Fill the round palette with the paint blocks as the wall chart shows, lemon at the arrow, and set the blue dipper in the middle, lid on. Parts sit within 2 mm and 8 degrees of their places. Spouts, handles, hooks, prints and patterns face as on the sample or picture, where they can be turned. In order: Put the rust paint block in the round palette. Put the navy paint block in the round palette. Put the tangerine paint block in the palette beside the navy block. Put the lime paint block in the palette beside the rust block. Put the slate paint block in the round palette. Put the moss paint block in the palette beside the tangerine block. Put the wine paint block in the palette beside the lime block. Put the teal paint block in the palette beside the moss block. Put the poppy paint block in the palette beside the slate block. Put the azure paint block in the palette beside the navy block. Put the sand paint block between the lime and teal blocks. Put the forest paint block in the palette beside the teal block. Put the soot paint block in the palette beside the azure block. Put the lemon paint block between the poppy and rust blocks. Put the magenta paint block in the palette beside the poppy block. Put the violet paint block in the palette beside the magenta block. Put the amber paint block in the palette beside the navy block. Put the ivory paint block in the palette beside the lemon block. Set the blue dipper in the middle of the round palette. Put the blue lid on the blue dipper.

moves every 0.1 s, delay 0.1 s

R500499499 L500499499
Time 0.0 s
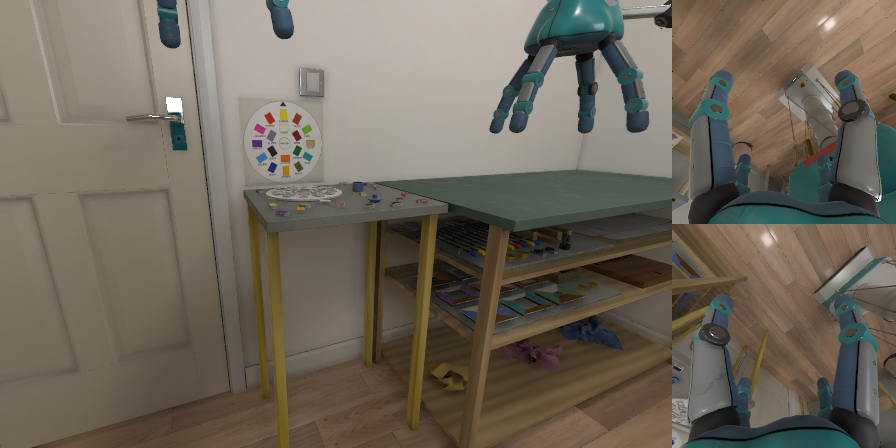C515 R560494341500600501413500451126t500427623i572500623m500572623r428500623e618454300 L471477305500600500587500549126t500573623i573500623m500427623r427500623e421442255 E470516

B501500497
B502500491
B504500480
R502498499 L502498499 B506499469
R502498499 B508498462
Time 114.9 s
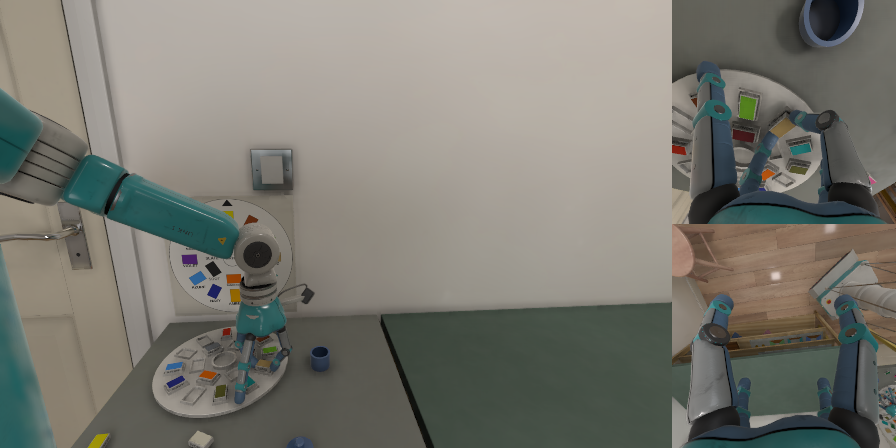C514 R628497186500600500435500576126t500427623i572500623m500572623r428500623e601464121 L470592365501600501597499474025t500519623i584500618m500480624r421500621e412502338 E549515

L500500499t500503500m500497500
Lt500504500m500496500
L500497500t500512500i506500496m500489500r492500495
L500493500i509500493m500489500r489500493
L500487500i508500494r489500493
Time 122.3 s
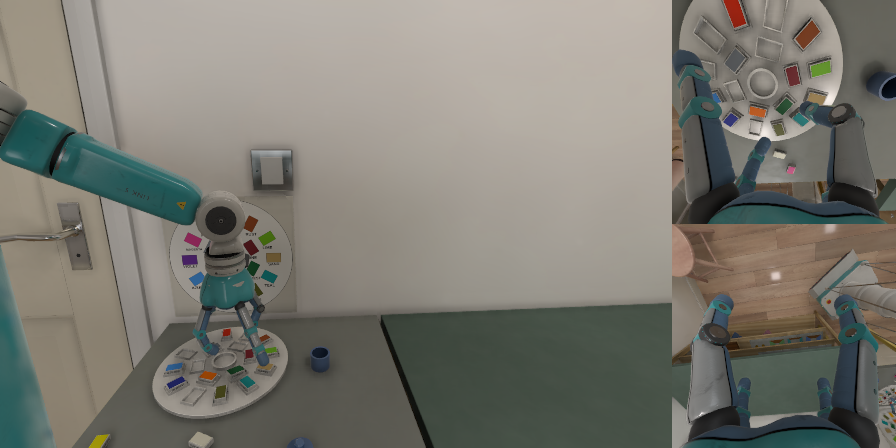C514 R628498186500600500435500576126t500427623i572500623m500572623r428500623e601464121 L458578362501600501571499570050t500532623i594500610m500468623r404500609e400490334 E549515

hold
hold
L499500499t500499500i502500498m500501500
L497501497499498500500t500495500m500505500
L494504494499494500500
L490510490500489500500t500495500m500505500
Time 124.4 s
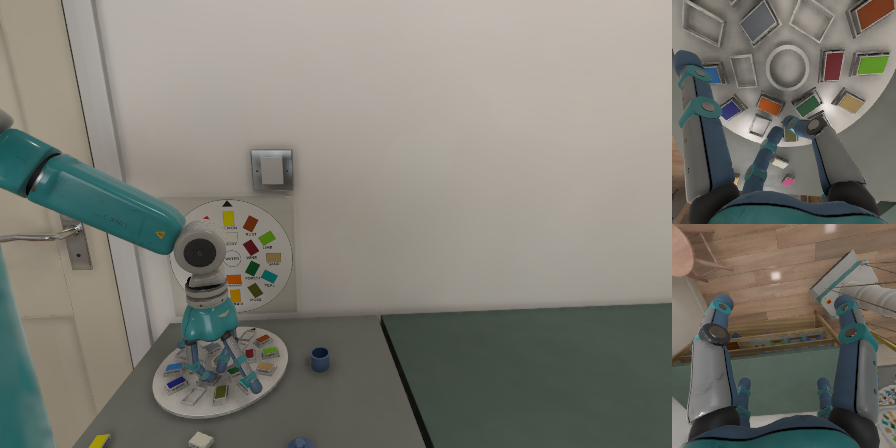C514 R628498186500600500435500576126t500427623i572500623m500572623r428500623e601464121 L452589356501600500555500583000t500506624i594500610m500492624r404500609e397494332 E549515

Lt500496498i502500499m500507497
Lt500492496i499500500m500512493r502500502
Lt500496498i497500503m500507496r505500504
Lt500496498i495500504
Li495500504
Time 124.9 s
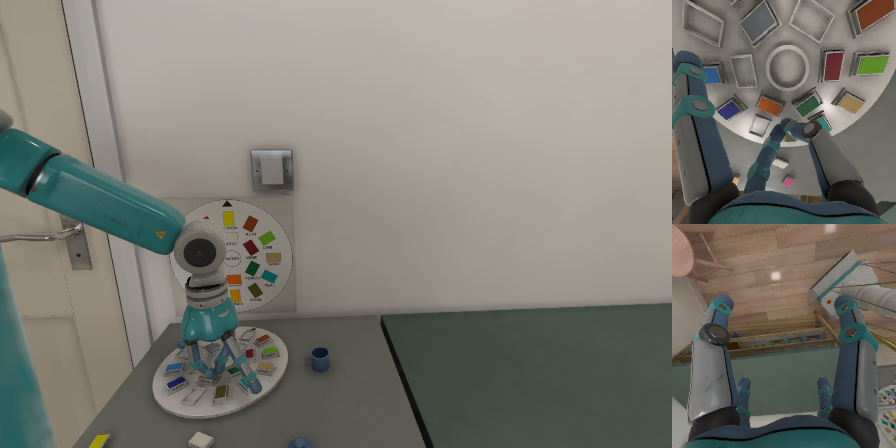C514 R628498186500600500435500576126t500427623i572500623m500572623r428500623e601464121 L452589356501600500555500583000t500504623i593500611m500495623r407500611e397494332 E549515

Lr503500503
L500500500i497500502m500506497r504500503
L500501500t500497498i497500502
L500504500r501500501
L500506500m500505497r501500500
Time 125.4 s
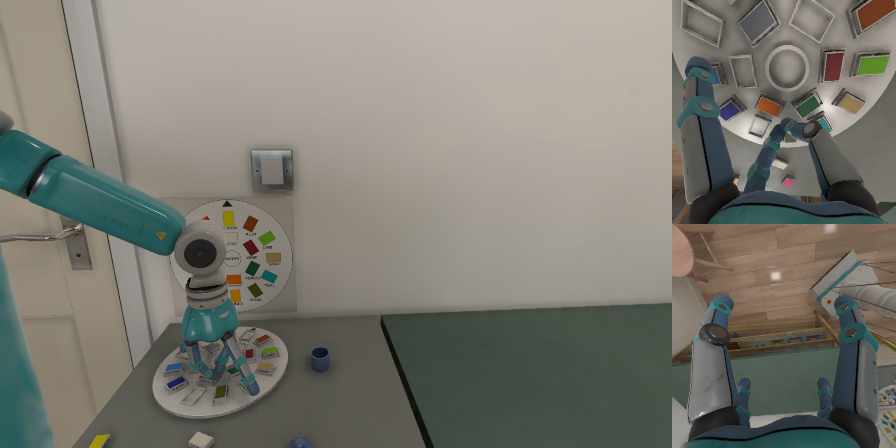C514 R628498186500600500435500576126t500427623i572500623m500572623r428500623e601464121 L452590356501600500555500583000t500504623i587500616m500495624r412500615e397495332 E549515

L500506500
L500505500r499500499
L500503499t500497498r501500500
L500501499r501500501
L500500500
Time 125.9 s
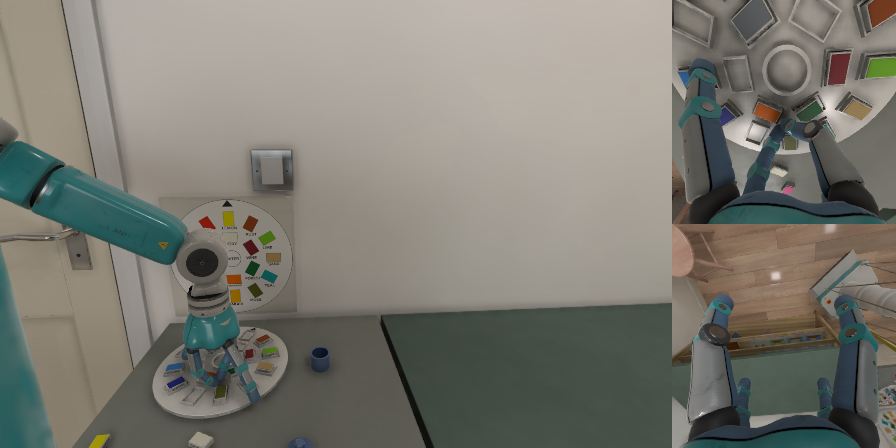C514 R628498186500600500435500576126t500427623i572500623m500572623r428500623e601464121 L452593356501600500555500583000t500504623i587500616m500494623r413500615e398497331 E549515

L500499501
L501499502
L503499503
L503499503t500498498
L502498502m500504497
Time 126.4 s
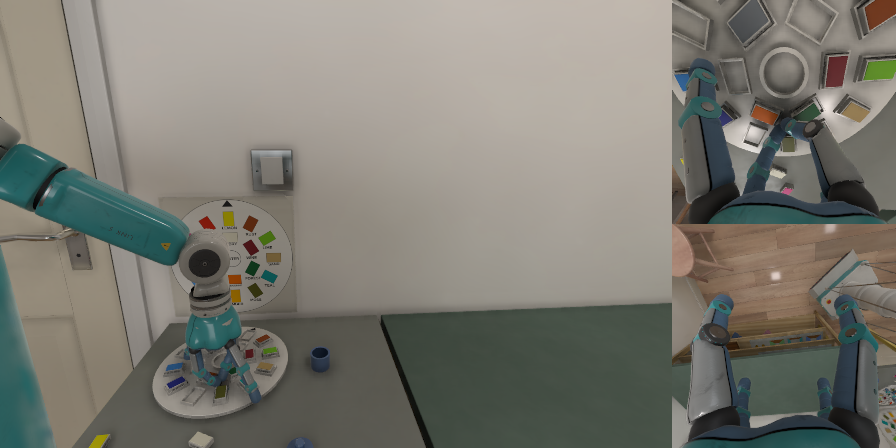C514 R628498186500600500435500576126t500427623i572500623m500572623r428500623e601464121 L453593357501600500555500583000t500505623i587500616m500495623r414500616e399498332 E549515

L501499501
hold
L500498500
L500497500
L499493499
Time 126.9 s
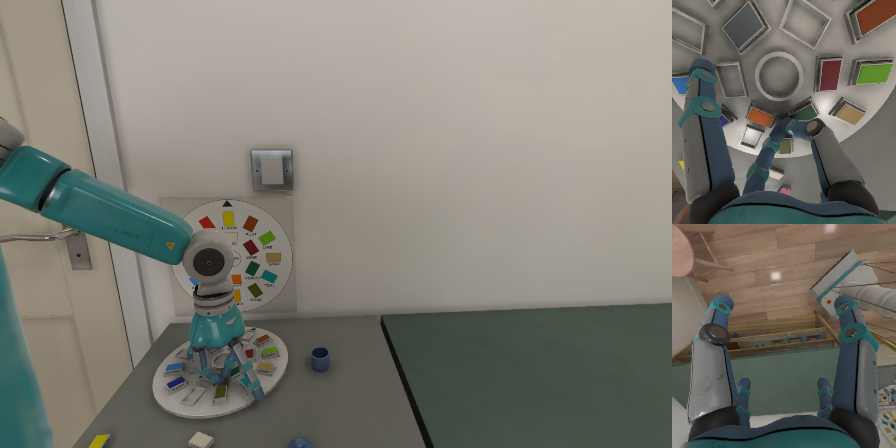C514 R628498186500600500435500576126t500427623i572500623m500572623r428500623e601464121 L454593358501600500555500583000t500505622i587500616m500495622r414500616e399498332 E549515

L499489498
L498485498
L498484498
L499487499
L499492499
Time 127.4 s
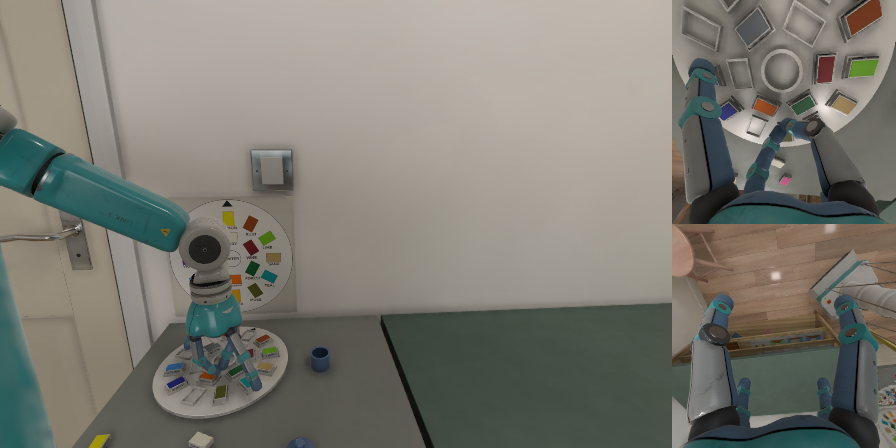C514 R628498186500600500435500576126t500427623i572500623m500572623r428500623e601464121 L453586357501600500555500583000t500505622i587500616m500495622r414500616e398493332 E549515

L499496500
hold
hold
L502499497500502499500t500500499i501500500m500501499r499500499
L506499493500504499500t500511501i504500497m500490501r496500497
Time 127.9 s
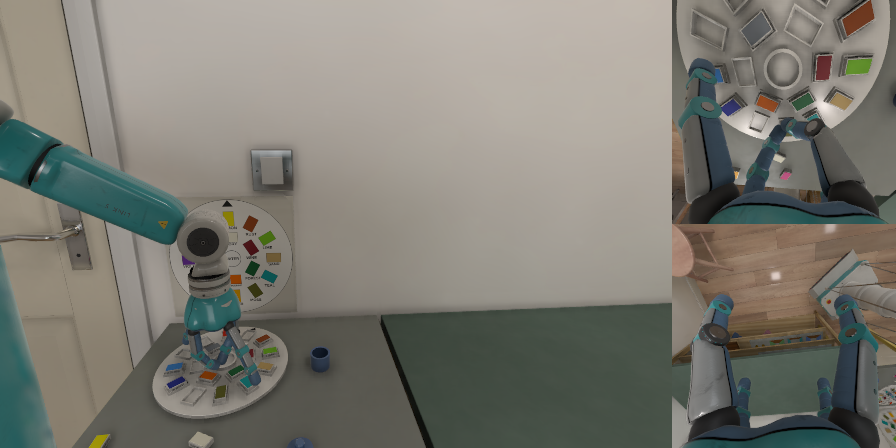C514 R628498186500600500435500576126t500427623i572500623m500572623r428500623e601464121 L454585357501600500556499583000t500505622i587500616m500494622r414500616e397492332 E549515

L515499483500509500500t500523502i508500494m500477502r492500494
L526499472500514500500t500527501i508500493m500473501r491500493
L535499463500519500500
L540499457500522500500t500509499i503500497
L542499455500524500500i503500497
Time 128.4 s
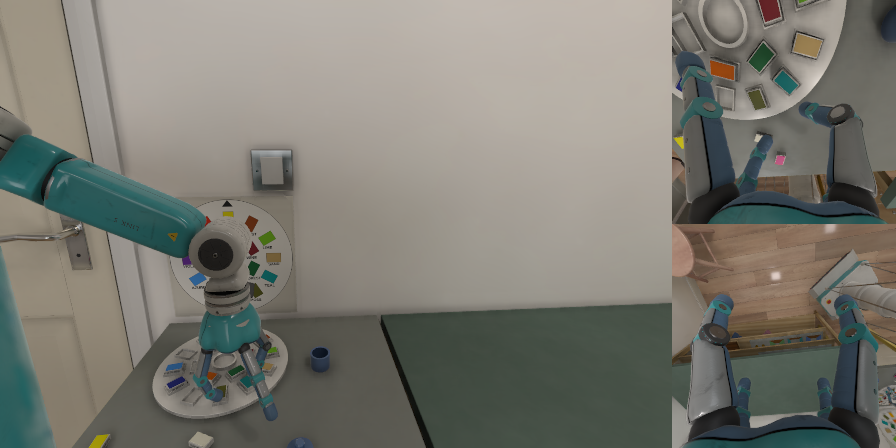C514 R628498186500600500435500576126t500427623i572500623m500572623r428500623e601464121 L468585341501600500577499563051t500533623i593500611m500469623r405500609e402500334 E549515

L543499454500524500500i502500498m500498500
L543499454500524500500i502500498
L541500456500523500500m500501500
L536504461500520500500t500499500i502500498
L528508469500516500500i505500496
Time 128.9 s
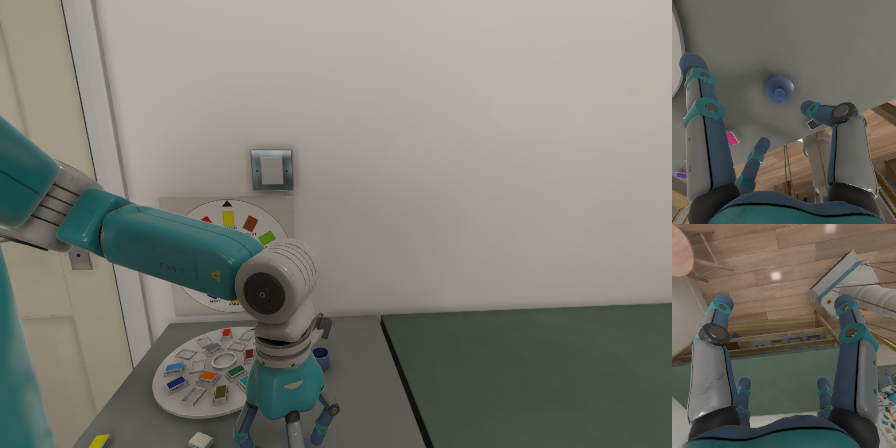C514 R628498186500600500435500576126t500427623i572500623m500572623r428500623e601464121 L491586317501600500597499525052t500533623i591500613m500467623r404500609e421518335 E549515

L517511481500510500500
L508511491500505500500
L503508497
L500504499
L499501499
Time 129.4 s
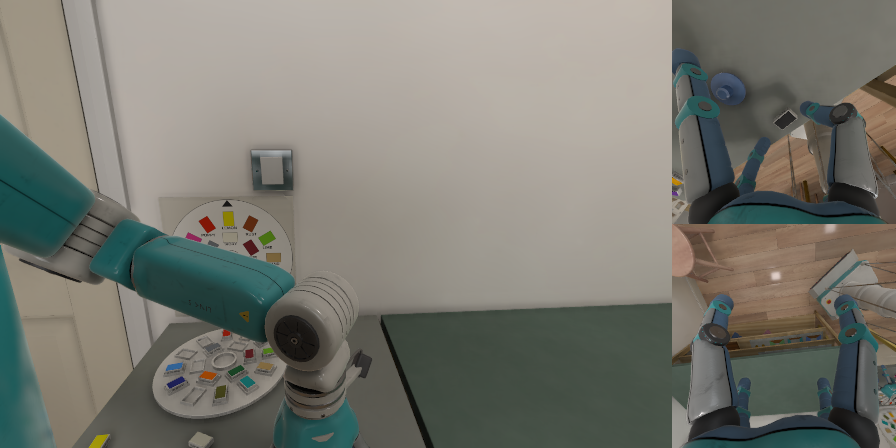C514 R628498186500600500435500576126t500427623i572500623m500572623r428500623e601464121 L496591311501600500599499515051t500532623i596500609m500468623r404500609e427524333 E549515

hold
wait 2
L500500499500501500500t500496500m500506500
L500503499
L500507498t500496500
L499509498t500496500m500506499
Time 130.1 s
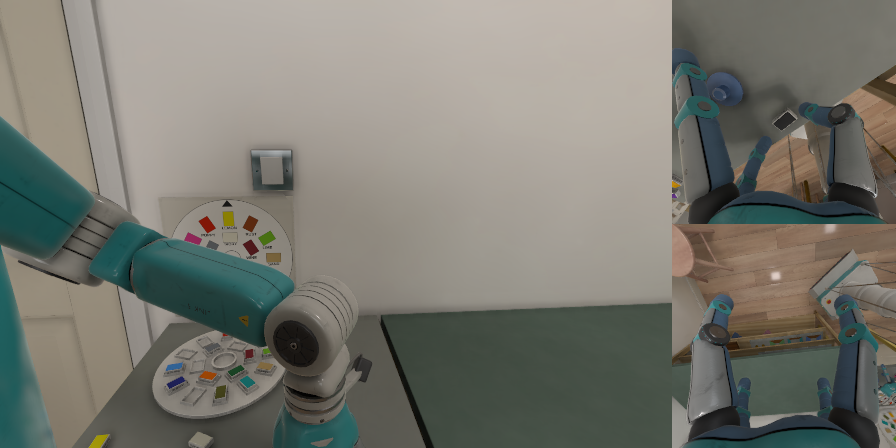C514 R628498186500600500435500576126t500427623i572500623m500572623r428500623e601464121 L496593311501600500599499514043t500529623i596500609m500472623r404500609e427525332 E549515

L499507499500501499500t500496501m500506500
L499504499t500496500
L499501500500500500500t500495500m500505500
Lt500494500m500505500
Lm500505500
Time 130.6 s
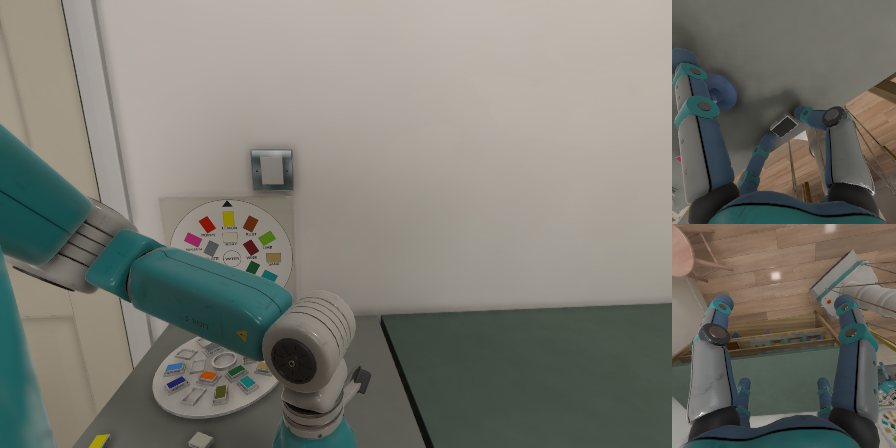C514 R628498186500600500435500576126t500427623i572500623m500572623r428500623e601464121 L495595311501600500599499513031t500523623i596500609m500478623r404500609e427526332 E549515

Lt500495500m500505500
L500497500t500495500m500505500
L500494500t500497499m500504499
L500486500t500495497i499500501m500509496r502500502
L498479501500501500500t500492495i496500503m500514492r505500504
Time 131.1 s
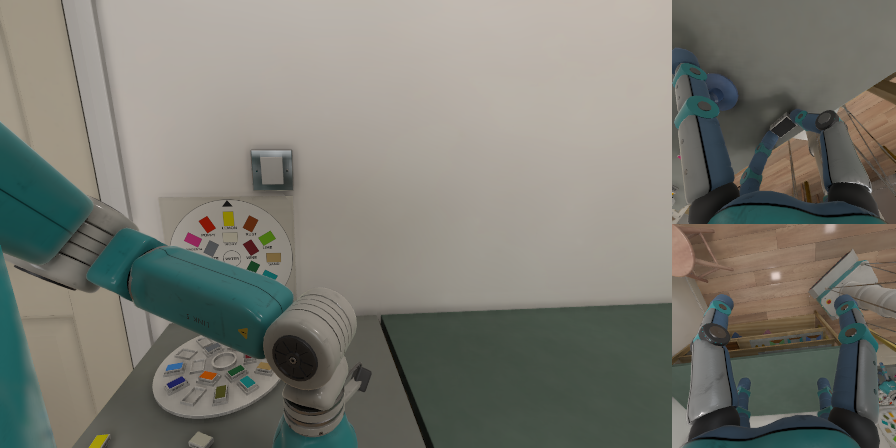C514 R628498186500600500435500576126t500427623i572500623m500572623r428500623e601464121 L496593311501600500599499514024t500519624i596500609m500482624r404500609e427525332 E549515

L493479506500505500500t500491495i493500506m500514492
L486484513500510500500t500490495m500514493r505500504
L475491524500518500500i495500504m500513494r505500504
L465496534501525500500t500490496i495500504r505500504
L459498539501529500500r506500504
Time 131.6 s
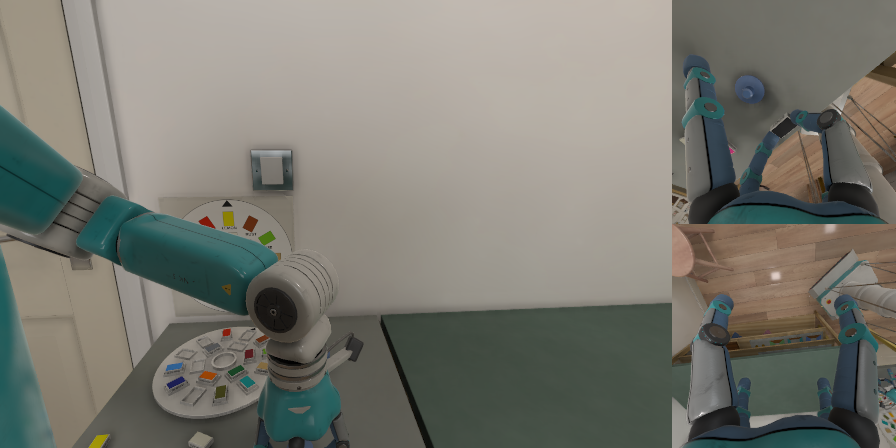C514 R628498186500600500435500576126t500427623i572500623m500572623r428500623e601464121 L485586321501600500599499487022t500518623i588500615m500483623r411500615e417511337 E549515

L457499541501531500500i497500502r506500504
L456499542501532500500
L456499542501532499500i499500501r505500503
L456499543501532499500
L457499542501532499500
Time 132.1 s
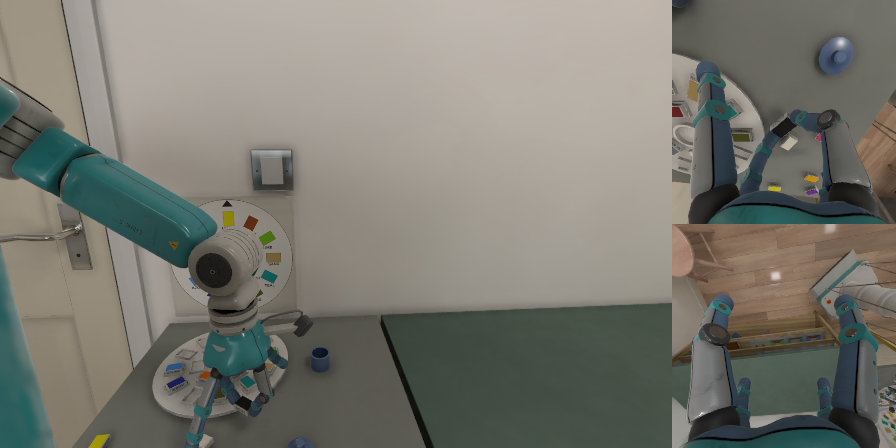C514 R628498186500600500435500576126t500427623i572500623m500572623r428500623e601464121 L464586342503600502579499439022t500518623i584500618m500483623r418500619e403488337 E549515

L457499541501532499500
L459499541501531499500r502500501
L463502536501527500500
L470504529501522500500
L481506519500515500500
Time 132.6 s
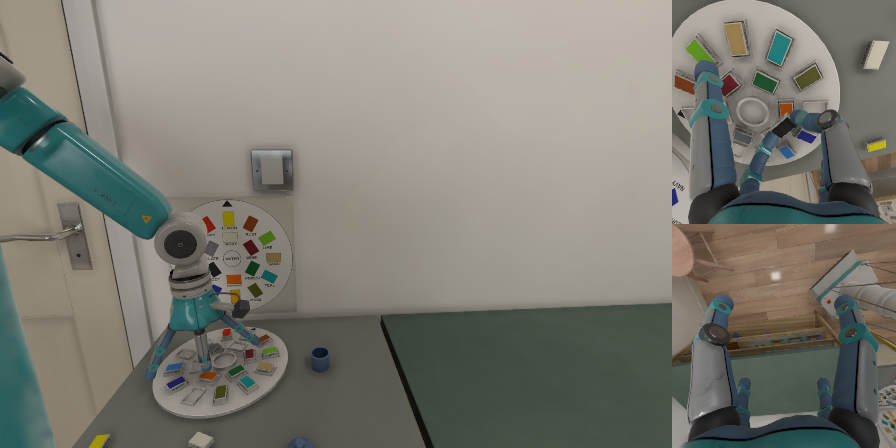C514 R628498186500600500435500576126t500427623i572500623m500572623r428500623e601464121 L443587363505600502537500407022t500518623i585500618m500483623r421500620e400480335 E549515

L491506508500508500500
L497505502
L498502500500501500500
hold
hold
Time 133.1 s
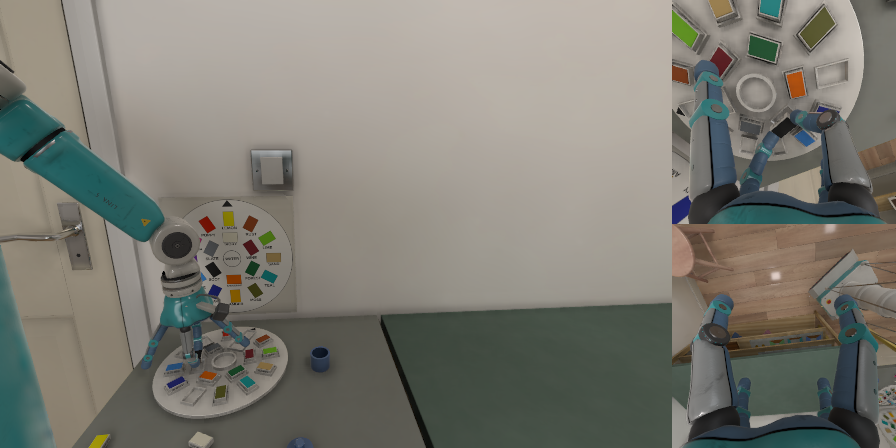C514 R628498186500600500435500576126t500427623i572500623m500572623r428500623e601464121 L439590367505600501526500403022t500518623i585500618m500483623r421500621e400482335 E549515

hold
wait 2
L500499500500501500500
L500500500
L500502500
L500504500
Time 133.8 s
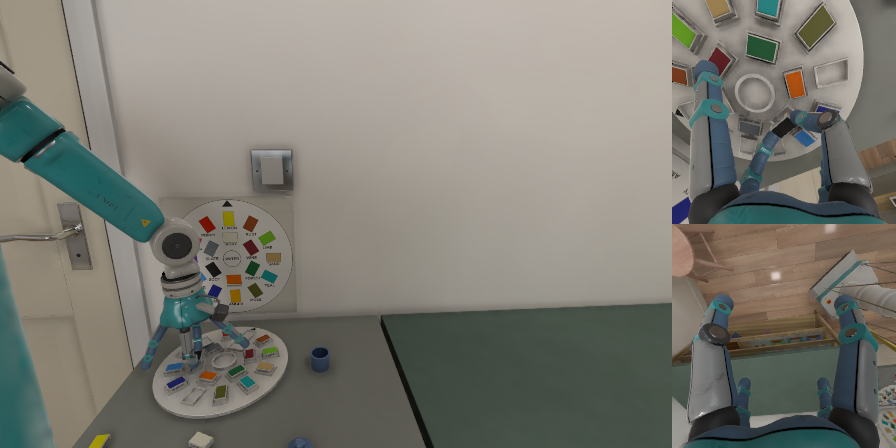C514 R628498186500600500435500576126t500427623i572500623m500572623r428500623e601464121 L439591367505600501525500403022t500518623i585500618m500483623r421500621e400483335 E549515

L499505499500501500500
L499504499
L499503500
L500501500
hold
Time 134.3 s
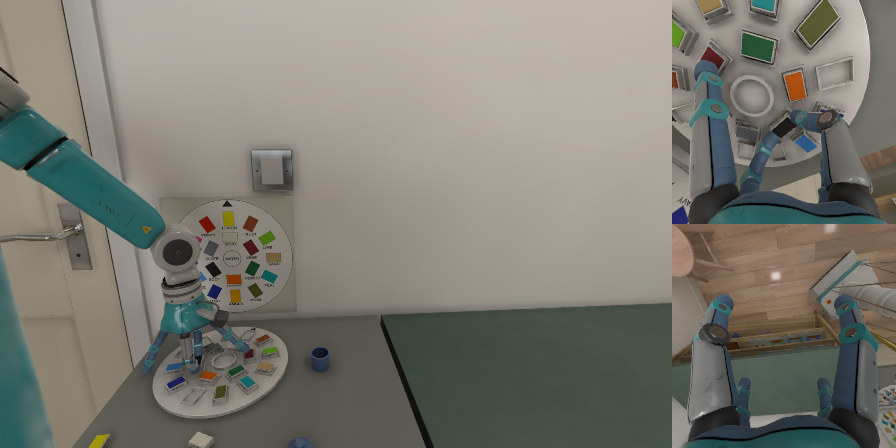C514 R628498186500600500435500576126t500427623i572500623m500572623r428500623e601464121 L439593367505600501525500403022t500518623i585500618m500483622r421500621e400484335 E549515

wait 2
Lt500492496m500509496r501500500
L500499499t500497499m500503499
Lt500501500m500499500r499500500
L500500500t500502500m500498500r499500500
Lt500503500m500497500
Lt500504499m500495500
L499497500t500511499i506500496m500487500r492500495
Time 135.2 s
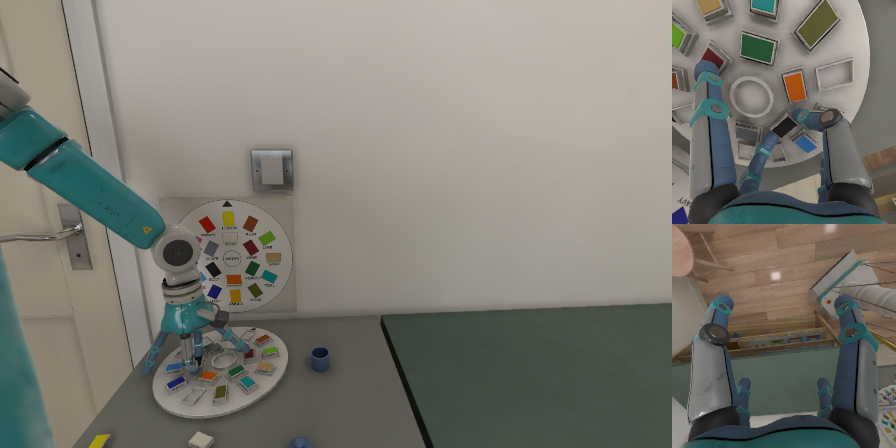C514 R628498186500600500435500576126t500427623i572500623m500572623r428500623e601464121 L439593367505600501525500403028t500521623i585500618m500480623r421500621e400485335 E549515

L499493500t500510500i508500494r488500492
L499487499i508500494r488500492
L499483498i507500494r490500492
L496485492500501500500m500498501r493500494
L492491483500502500500i503500497
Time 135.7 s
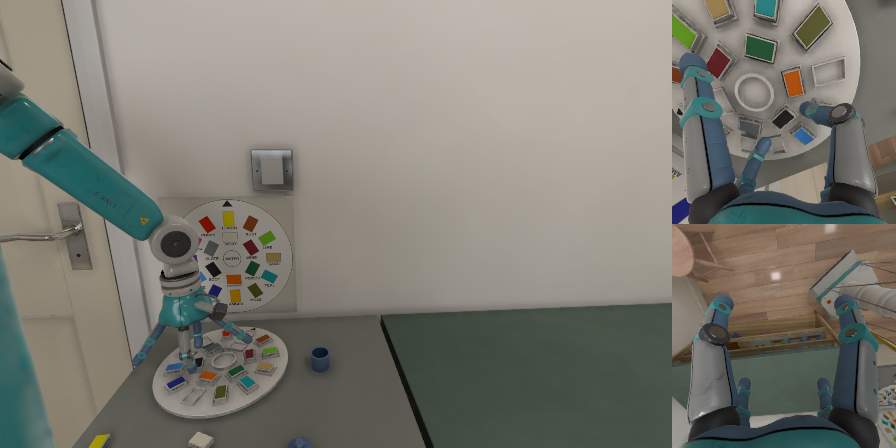C514 R628498186500600500435500576126t500427623i572500623m500572623r428500623e601464121 L439588367505600501524500403050t500532623i593500611m500469623r408500612e399479334 E549515

L485496469500503501500i503500497r498500498
L478498456499504502500
L475499447499505502500
L475500446500506502500r495500496
L477503452499505502500
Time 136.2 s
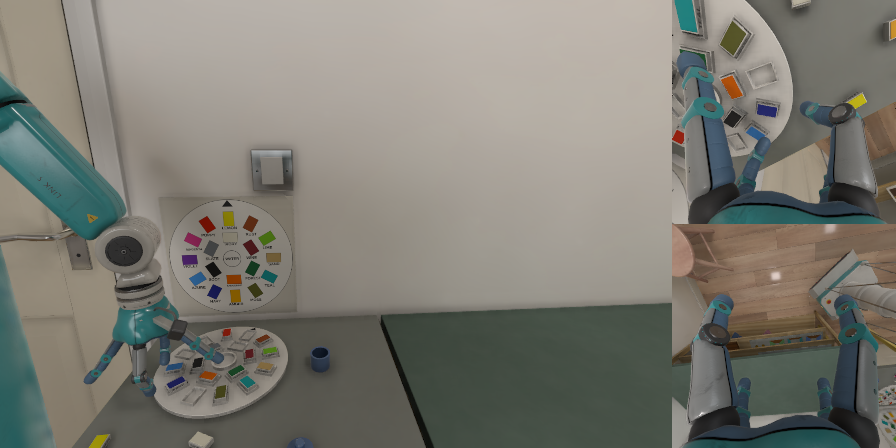C514 R628498186500600500435500576126t500427623i572500623m500572623r428500623e601464121 L428587345503600500517500401051t500532623i593500612m500468623r409500613e395468330 E549515

L482507462499504501500
L488509476500503501500
L494509488
L498507496
L499504499
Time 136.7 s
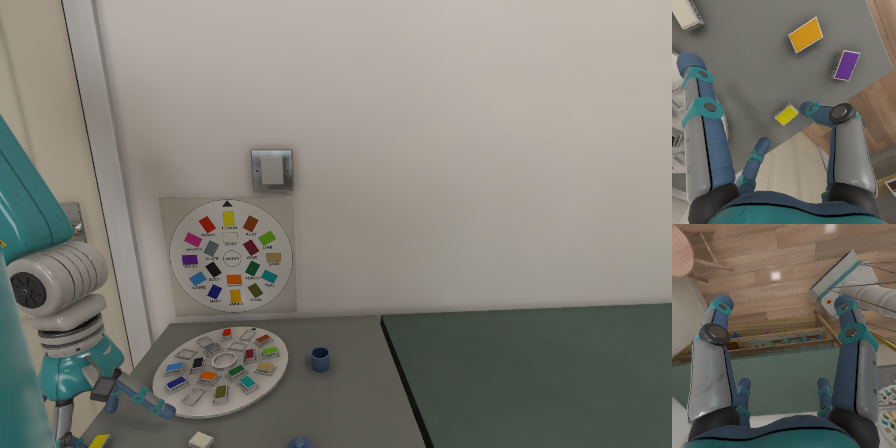C514 R628498186500600500435500576126t500427623i572500623m500572623r428500623e601464121 L421591331501600500512500401051t500532623i593500612m500468623r404500609e393470329 E549515

hold
hold
hold
L500501500t500495500m500506500
L499503500500501500500
L499506500t500495500m500506500
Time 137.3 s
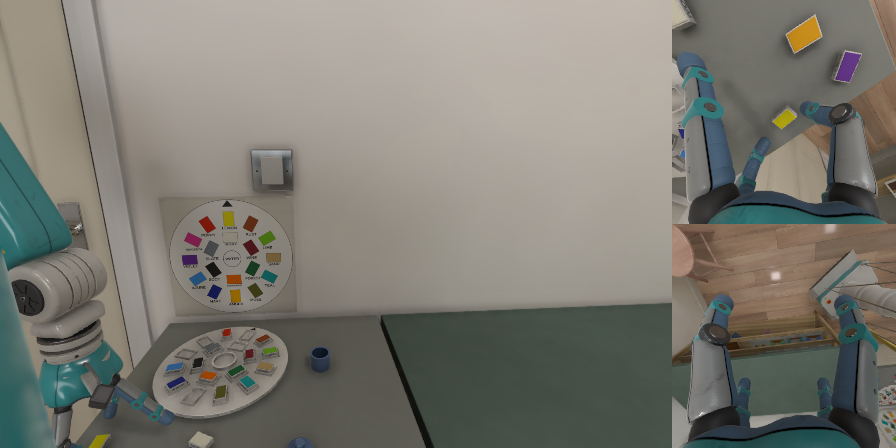C514 R628498186500600500435500576126t500427623i572500623m500572623r428500623e601464121 L421593331501600500511500401044t500529623i593500612m500471624r404500609e393472329 E549515

L499509500t500495500m500506500
L500508499t500495500m500506500
L500505500t500495500m500506500
Lt500495500m500506500
Lt500495500m500506500
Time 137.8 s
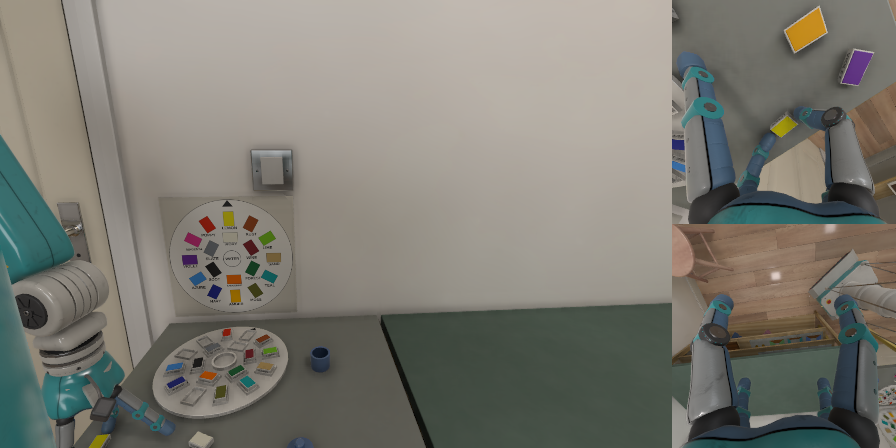C514 R628498186500600500435500576126t500427623i572500623m500572623r428500623e601464121 L421596331501600500511500401030t500522623i593500612m500479623r404500609e392475329 E549515

L500500499t500495500m500506500
Lt500495500m500506500
L500498498t500498499m500504498
L500494498t500495497i502500498m500509496r501500501
L500487500t500491495i499500501m500514492r504500503
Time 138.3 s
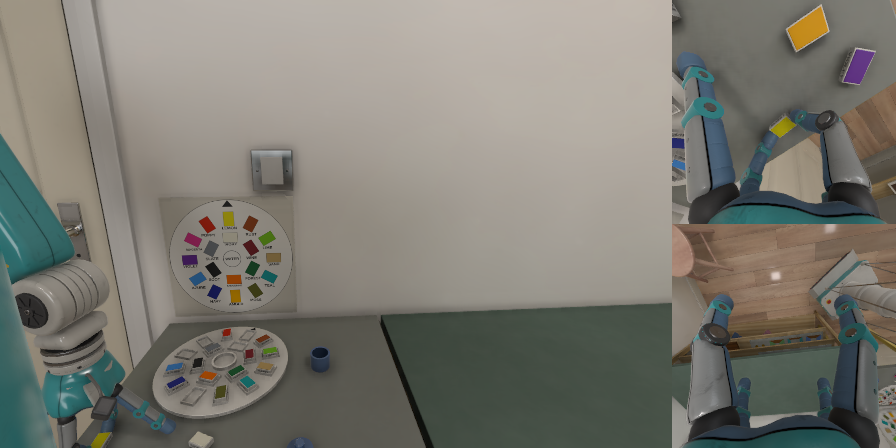C514 R628498186500600500435500576126t500427623i572500623m500572623r428500623e601464121 L421595331501600500511500401024t500519624i593500612m500481624r404500609e392474329 E549515

L501480502t500490495i496500503r507500505
L505479508500502500500i495500504m500514493
L509483516500503500500i495500503m500513494r505500504
L516491530500505500500i495500503r506500504
L524496543500508500500
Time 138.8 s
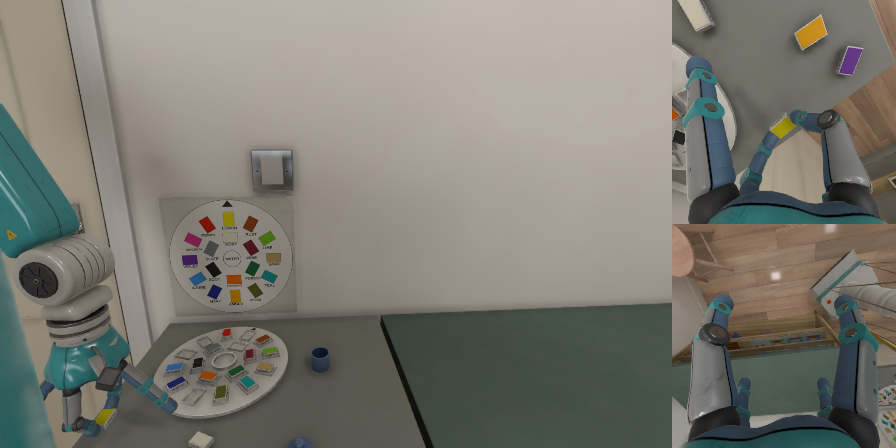C514 R628498186500600500435500576126t500427623i572500623m500572623r428500623e601464122 L424587336501600500508500400022t500518623i587500616m500483623r411500615e395467330 E549515

L529498550500509500500i494500503r506500504
L531499553500510500500i494500503r506500503e513523513
L531499554500510500500i494500503r506500503e516525514
L531498555500510500500i494500503r505500503e519529513
L531499554500510500500r505500502
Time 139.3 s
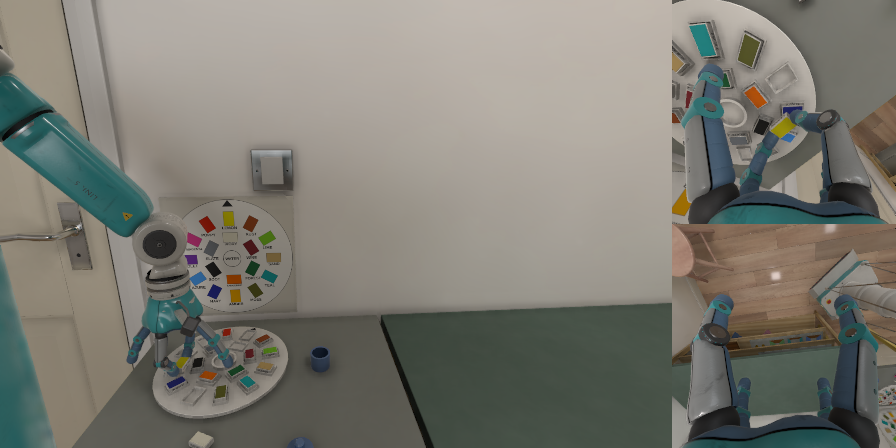C514 R628498186500600500435500576126t500427623i572500623m500572623r428500623e601464121 L440586364501600500490500400022t500518623i579500620m500483623r421500620e402480336 E549515

L530500552500510500500
L526502546501509500500
L520504537501507500500
L512505523
L505506511501502500500
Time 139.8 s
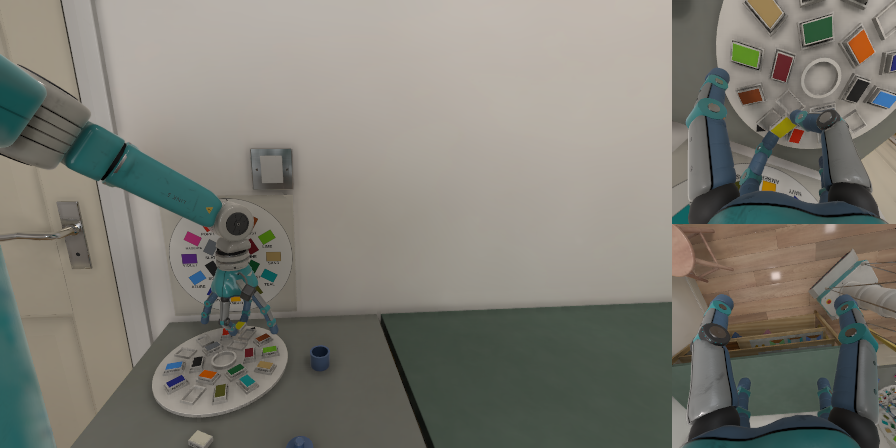C514 R628497186500600500435500576126t500427623i572500623m500572623r428500623e601464121 L455587388501600500475500403022t500518623i576500622m500483623r425500622e416495342 E549515

L501504504
L500502501
hold
hold
hold
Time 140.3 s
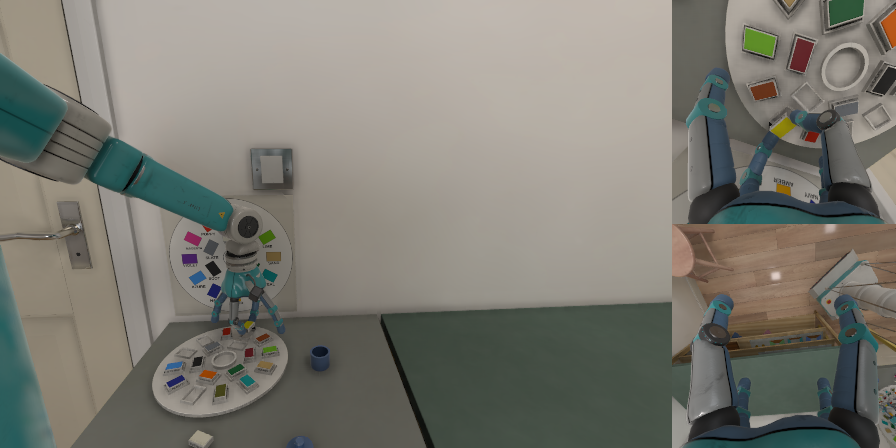C514 R628497186500600500435500576126t500427623i572500623m500572623r428500623e601464122 L456590390501600501474501404022t500518623i576500622m500483623r425500622e417496342 E549515

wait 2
L499499500
L499500500
L499502500500501500500
L499504500
L499504500500501500500
L499504500
